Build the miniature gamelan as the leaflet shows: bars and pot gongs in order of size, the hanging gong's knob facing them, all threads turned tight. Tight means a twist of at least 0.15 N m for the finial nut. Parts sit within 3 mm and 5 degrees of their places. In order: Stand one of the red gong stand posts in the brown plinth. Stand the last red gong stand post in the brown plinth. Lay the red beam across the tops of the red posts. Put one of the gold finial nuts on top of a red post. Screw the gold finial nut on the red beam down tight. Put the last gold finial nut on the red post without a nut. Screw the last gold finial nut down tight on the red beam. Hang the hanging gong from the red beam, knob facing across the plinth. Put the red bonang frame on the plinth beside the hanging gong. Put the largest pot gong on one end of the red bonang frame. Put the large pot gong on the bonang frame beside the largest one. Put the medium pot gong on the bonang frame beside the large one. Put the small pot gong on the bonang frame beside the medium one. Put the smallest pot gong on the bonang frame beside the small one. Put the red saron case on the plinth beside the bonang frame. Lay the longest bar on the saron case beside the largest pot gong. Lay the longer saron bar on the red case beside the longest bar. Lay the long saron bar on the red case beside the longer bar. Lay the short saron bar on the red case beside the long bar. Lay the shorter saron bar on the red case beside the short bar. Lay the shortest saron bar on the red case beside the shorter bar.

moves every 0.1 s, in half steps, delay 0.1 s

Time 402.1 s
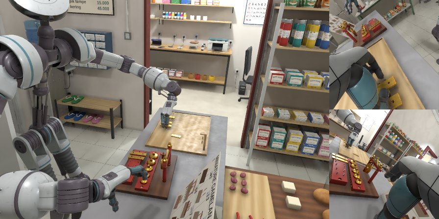C524 R476656415532588535559452565119t521486652i530630654m506630654e339638397 L511682595499600496523505597014t524466633i526417635m509446592e435605687

Lt500496500i501505500
Lt500497500i500505500
Lt500498500i500505500
Lt500503500i500505500
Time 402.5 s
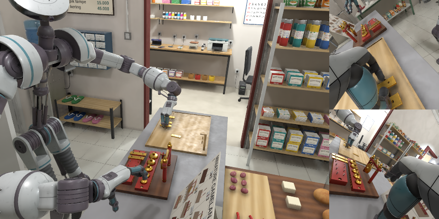C524 R476656415532588535559452565119t521486652i530630654m506630654e339638397 L511682595499600496523505597007t524463633i526424636m509446592e435605687

Lt500502500i500501499
Lt501498499i501503498m500500499
Lt501494498i501505497m500500496
Lt501493498i501507497
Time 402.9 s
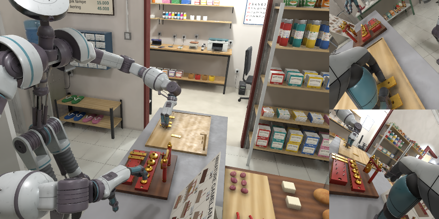C524 R476656415532588535559452565119t521486652i530630654m506630654e339638397 L511683595499600495523505597007t524464633i527426635m509446592e435605687

L498496499m500500496
L500490500t501492497i502508496m500500496
L500480500t501491497m500500496
L500472500i501508497m500500496
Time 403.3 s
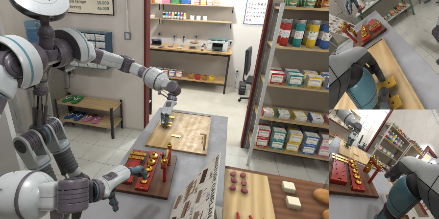C524 R476656415532588535559452565119t521486652i530630654m506630654e339638397 L511682595498600495523505597007t524463634i527427635m509446587e435605687

L500470500
L500474500t501491496m500500496
L500484500
hold
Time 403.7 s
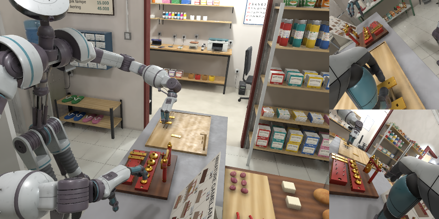C524 R476656415532588535559452565119t521486652i530630654m506630654e339637397 L511675595499600495523505597006t524463634i527427636m509446582e435602688

Lm500499498
hold
L501498498
L495490485
L488482470
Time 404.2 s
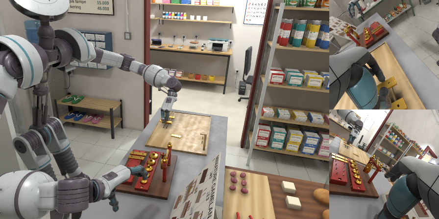C524 R476656415532588535559452565119t521486652i530630654m506630654e339638397 L511675595498600495523505597007t524463634i527427636m509445579e435602688

L481482448e511498494
L476486429500498500500
L471490414502498501500
L466490404
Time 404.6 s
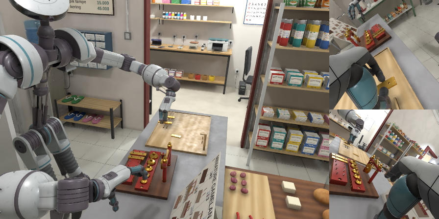C524 R476656415532588535559452565119t521486652i530630654m506630654e339637397 L507672585499600495523505597007t524463634i527427636m509445579e437603686

L463492400
L463494400500498500500
L465496401
L465496401500500500500e536530452
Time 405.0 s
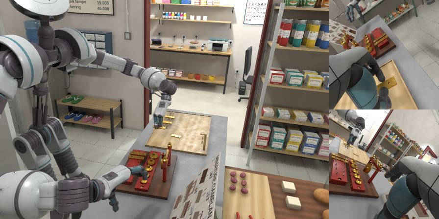C524 R476656415532588535559452565119t521486652i530630654m506630654e339637397 L498670561498600497521503598007t524463634i527427636m509445579e444612676

L463496400502500501500
L465494401
L465496401500498500500
L465494401
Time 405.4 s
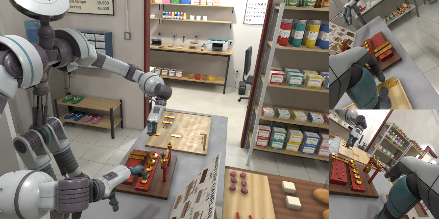C524 R476656415532588535559452565119t521486652i530630654m506630654e339637397 L491670542498600498521502598007t524463634i527427636m509445579e450617667

L463496400499500502500
L463496400e534528427
L465496401500498500500
L466496404
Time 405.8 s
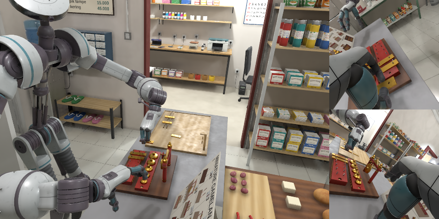C524 R476656415532588535559452565119t521486652i530630654m506630654e339637397 L483669520496600499521502598007t524463634i527427636m509445579e458624652

L466498410500500500500
L470498420500500500500
L473502430
L479504438500498500500
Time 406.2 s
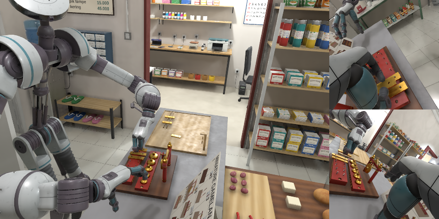C524 R476656415532588535559452565119t521486652i530630654m506630654e339637397 L476668501496600500520501598007t524463634i527427636m509445579e463630635

L482506451
L485508460
L490514475
L495516490
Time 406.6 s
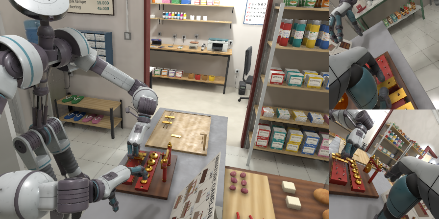C524 R476656415532588535559452565119t521486652i530630654m506630654e339637397 L472670490496600500519501598007t524463634i527427636m509445579e465633624

L499510497
hold
hold
hold
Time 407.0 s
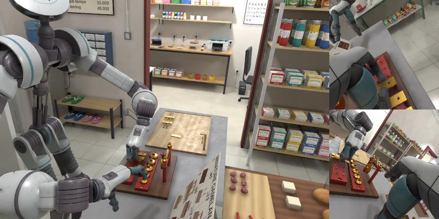C524 R476656415532588535559452565119t521486652i530630654m506630654e339637397 L472672488496600500519501598007t524463634i527427636m509445579e464634623

L497504501497498497500
L497508501493496495500
L499510502
L501508503
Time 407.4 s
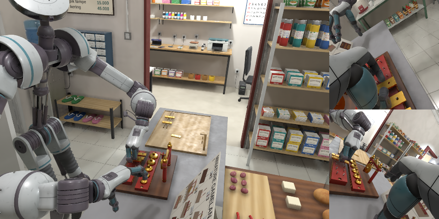C524 R476656415532588535559452565119t521486652i530630654m506630654e339637397 L471673488498600497517504598007t524463634i527427636m509445579e463636625

L502508501
L500510500
L500510500
L500510500
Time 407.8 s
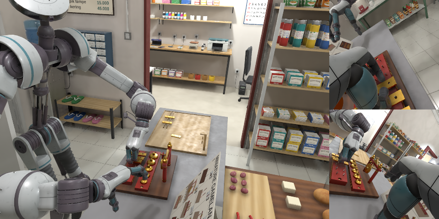C524 R476656415532588535559452565119t521486652i530630654m506630654e339637397 L471676488498600497517504598007t524463634i527427636m509445579e462637625

L500508500
hold
L500502500
hold
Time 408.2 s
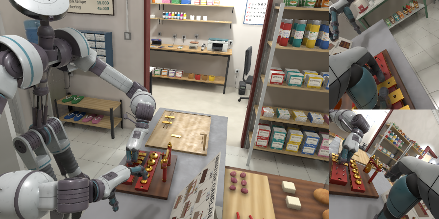C524 R476656415532588535559452565119t521486652i530630654m506630654e339637397 L471677488498600497517504598007t524463634i527427636m509445579e462637625

hold
Lt501493497i501506497m500499500
Lt500498499i500502499m500499500
Lt500501500i500499500m500501500
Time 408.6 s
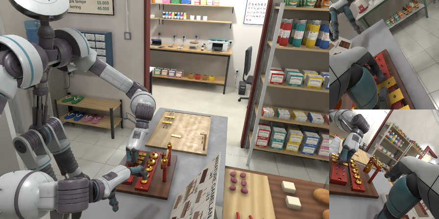C524 R476656415532588535559452565119t521486652i530630654m506630654e339637397 L471677488498600497517504598007t524463634i527427636m509444579e462637625

Lm500501500
Lt500502500i500499500
Li500498500
Lt500505501i499497500
Lt500508502i499492500m500500504
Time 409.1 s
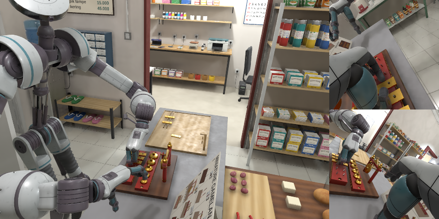C524 R476656415532588535559452565119t521486652i530630654m506630654e339637397 L471677488498600497517504598008t524464633i527425636m509445579e462637625

Lt500509502i499492499m500500507
Lt500507500m500501510
L500500500i500498499m500500508
L500484500t501503500m499500506
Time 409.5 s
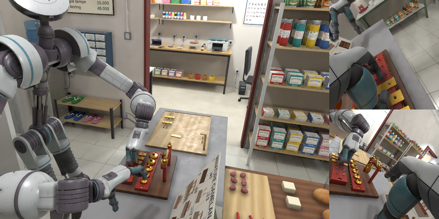C524 R476656415532588535559452565119t521486652i530630654m506630654e339637397 L471676488498600497517504598019t524471634i526417635m509446586e462637625

L502466505t501501500
L510462530t500497500m500500502
L519470557t500495500
L525482580t500495500
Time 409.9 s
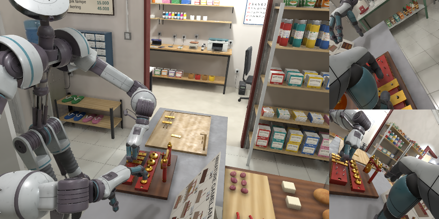C524 R476656415532588536559452565119t521486652i530630654m506630654e339637397 L473670492499600497517504598020t524471633i526417635m508446592e463633631

L532492596t500496500e484466586
L534500603500502500500e478462590
L534502603
L532504600499502502500
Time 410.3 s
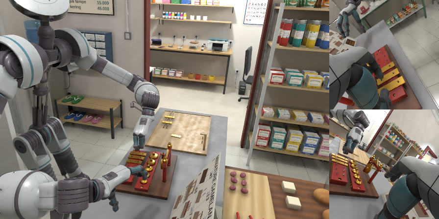C524 R476656415532588535559452565119t521486652i530630654m506630654e339638397 L479669510499600496518504598016t525467633i526417635m509446592e459628645

L532506600
L534506601502502501500
L534504601
L532506600
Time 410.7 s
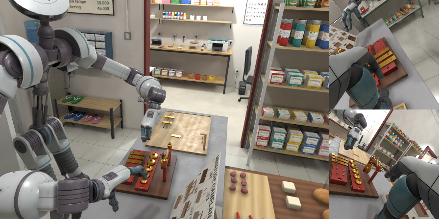C524 R476656415533588535559452565119t521486652i530630654m506630654e339637397 L487670535499600496519504598015t524467633i526417635m509446592e450618666

L532506600
L532506600500502500500
L534504601e469456552
L534504601
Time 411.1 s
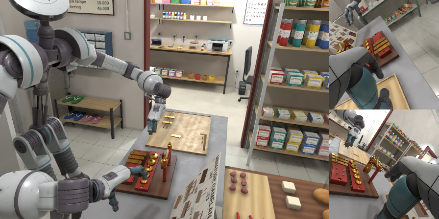C524 R476656415533588535559452565119t521486652i530630654m506630654e339637397 L493670554499600495520505598015t524467633i526417635m509446592e444612676

L534504601502502501500
L532506602
L532506600
L532506600
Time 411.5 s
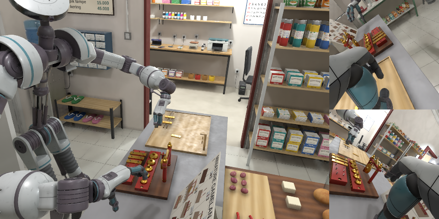C524 R476656415532588535559452565119t521486652i530630654m506630654e339638397 L501672578499600495521505598015t524467633i526417635m509446592e436602687

L534504601500502500500
L532506600
L532506602e485472518
L532508600e490474515
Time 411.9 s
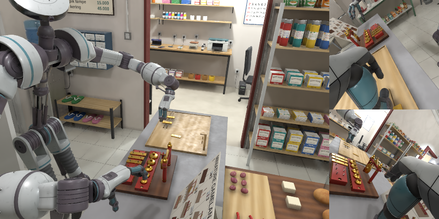C524 R476656415532588535559452565119t521486652i530630654m506630654e339638397 L508672597499600495522505597015t524467633i526417635m509446592e432598691

L533506598502502501500
L528514590
L528512579
L517520556
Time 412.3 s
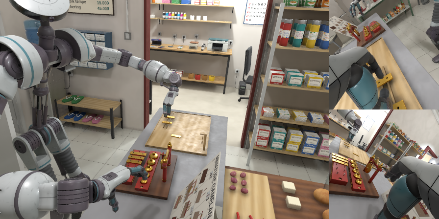C524 R476656415532588535559452565119t521486652i530630654m506630654e339638397 L515674618499600495523506597015t524467633i526417635m509446592e430594694

L511522532
L506514513
L503506503
L500500500
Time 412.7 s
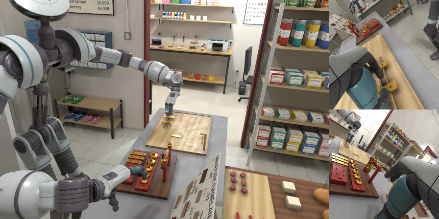C524 R476656415532588535559452565119t521486652i530630654m506630654e339638397 L518678627498600495523505597015t524467633i526417635m509446592e430596693

hold
hold
hold
L503512499
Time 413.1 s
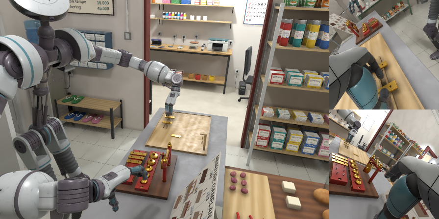C524 R476656415532588535559452565119t521486652i530630654m506630654e339638397 L518678627499600495523505597015t524467633i526417635m509446592e430596693

L503524499
L501526498500502500500
L501520498
hold
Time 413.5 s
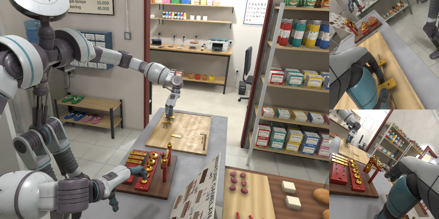C524 R476656415532588535559452565119t521486652i530630654m506630654e339638397 L518682627499600495523505597015t524467633i526417635m509446592e431598692

hold
L499500502
hold
hold
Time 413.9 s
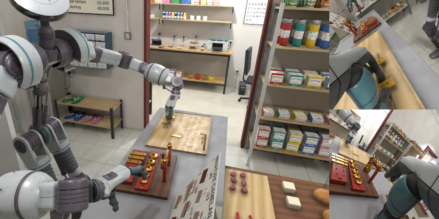C524 R476656415532588535559452565119t521486652i530630654m506630654e339638397 L518683627499600495524505597015t524467633i526417635m509446592e431599692

hold
Lt499498500i500503500
Lt500497500i501505500
Lt500497500
Lt500497500i500505500
Li500505500
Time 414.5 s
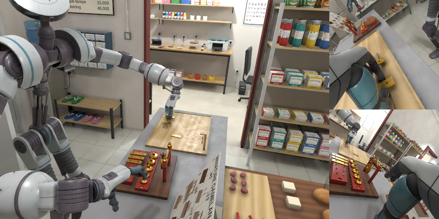C524 R476656415532588535559452565119t521486652i530630654m506630654e339638397 L518683627499600495524505597011t524464633i526421635m509446592e431599692

Lt500497500i500505500
Lt500501500i501505500
Lt500500499i500501499
Lt500498498i500502498m500500498
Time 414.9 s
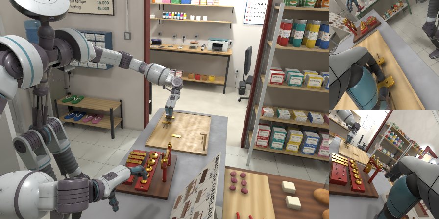C524 R476656415532588535559452565119t521486652i530630654m506630654e339638397 L518683627499600495524505597007t524463634i527425636m509446592e431598692

Lm500500496
L500498500t501495499i501503499
L500492500i501504499m500500496
L500482500m500500497
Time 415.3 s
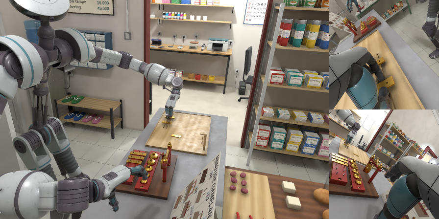C524 R476656415532588535559452565119t521486652i530630654m506630654e339638397 L518683627499600495524505597007t524463633i527426635m509446589e431598692

L500474500t500495498i500505498m500500496
L501472498t500494498i500506498m500500497
L501472498t501493497m500500497
L500480500i501507497m500499497
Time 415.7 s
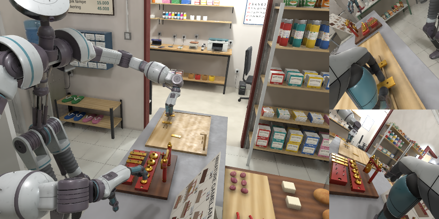C524 R476656415532588535559452565119t521486652i530630654m506630654e339638397 L518678627499600496524505597006t524462633i527426635m509446585e430596693

L500490500t501491497i501508497m500499497
Li502509496m500499497
hold
hold
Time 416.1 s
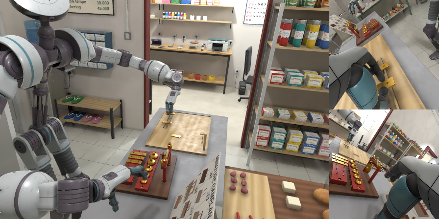C524 R476656415532588535559452565119t521486652i530630654m506630654e339638397 L518676627499600496524505597007t524462634i527426636m509445581e430595693

L495490485
L489482466e499488504
L481480443500498500500m500500499e502490501
L475486424e503500497
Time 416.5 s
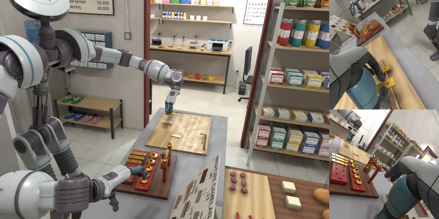C524 R476656415532588535559452565119t521486652i530630654m506630654e339638397 L517674623499600496524505597007t524462634i527426636m509444580e430594694

L471492408e507510492
L468494398
L467492395499498502500
L467496395
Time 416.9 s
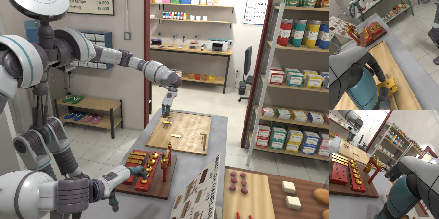C524 R476656415532588535559452565119t521486652i530630654m506630654e339637397 L511672605499600496523504597007t524462634i527426636m509444579e432596692

L467496395
L467496395
L466498397497498501500e528528470
L466498397e530528466
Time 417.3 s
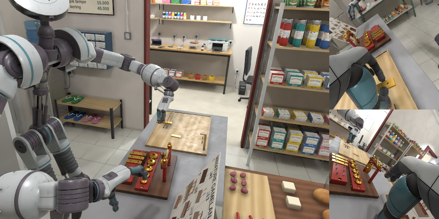C524 R476656415532588535559452565119t521486652i530630654m506630654e339637397 L503671582498600496522504597007t524462634i527426636m509444579e437603686

L467496395e532532461
L469494396500498500500
L466498397
L467496395
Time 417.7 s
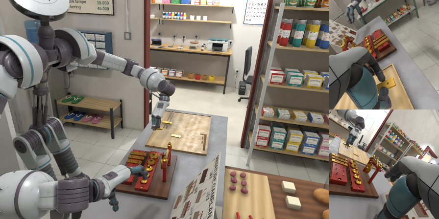C524 R476656415532588535559452565119t521486652i530630654m506630654e339637397 L496670559497600496520504598007t524462634i527426636m509444579e444610678

L467496395
L465498397499498502500
L467496395e536534434
L467496395e535530430
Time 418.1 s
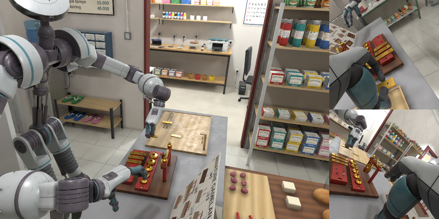C524 R476656415532588535559452565119t521486652i530630654m506630654e339637397 L489670537496600497520504598007t524462634i527426636m509444579e451619664

L467496395498498499500e532532427
L466498397e532534422
L466498397t502490496e529534419
L468496398499500502500e526530414
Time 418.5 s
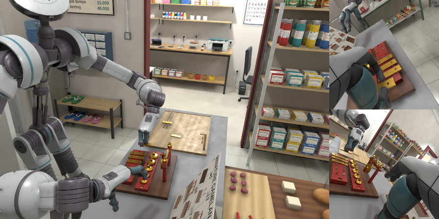C524 R476656415532588535559452565119t521486652i530630654m506630654e339637397 L481669514495600497519504598007t524462634i527426636m509444579e459626648

L471496403499498502500e523524417
L469502413
L474502424
L478504434
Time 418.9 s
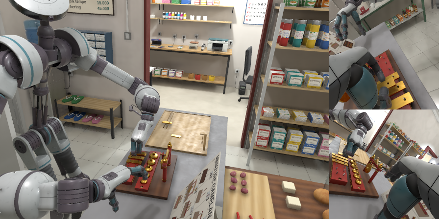C524 R476656415532588535559452565119t521486652i530630654m506630654e339637397 L474669491494600497518504598007t524462634i527426636m509444579e465633626

L482508446
L486510458
L492514476
L494516487
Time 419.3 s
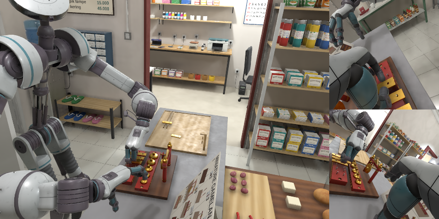C524 R476656415532588535559452565119t521486652i530630654m506630654e339637397 L470671480494600497518504598007t524462634i527426636m509444579e465635617

L499512497
hold
hold
hold
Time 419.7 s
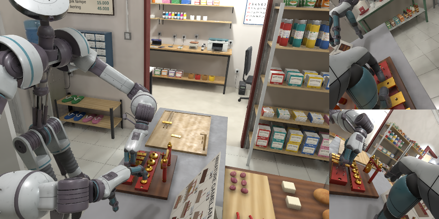C524 R476656415532588535559452565119t521486652i530630654m506630654e339637397 L470673480494600496518505598007t524462634i527426636m509444579e465636617

L500502500503498503500
L499502502506498507500
hold
hold
